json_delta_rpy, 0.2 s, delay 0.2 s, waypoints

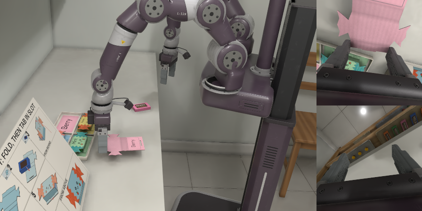R 354 -208 83, 1 0 -100, 7 100 0, 94. L 404 373 59, 0 0 -100, -47 88 0, 79. Base. Camera -39 1249 712, 25 -85 -46, -95 -31 7

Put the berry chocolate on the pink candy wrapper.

{"right": {"position": {"x": 0.3, "y": 0.7, "z": 0.0}, "rotation": {"roll": 0.2, "pitch": -0.1, "yaw": 0.0}}, "left": {"position": {"x": 0.3, "y": 0.5, "z": -0.4}, "rotation": {"roll": -0.1, "pitch": 0.1, "yaw": -0.7}, "grip": 0.73}, "base": {"forward": 8.3, "left": 3.1, "turn_left": 6.5}}
